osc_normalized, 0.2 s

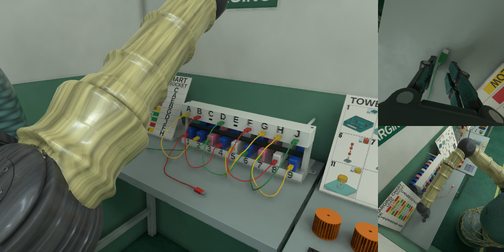R 691 172 38, 1 -1 -100, 100 5 1, 31. Base. Camera -48 -472 435, 84 42 -34, 46 -89 2

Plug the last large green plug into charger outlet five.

[-0.018, 0.004, -0.052, 0.013, 0.015, -0.152, 0.52, 0.000, 0.000, 0.000]
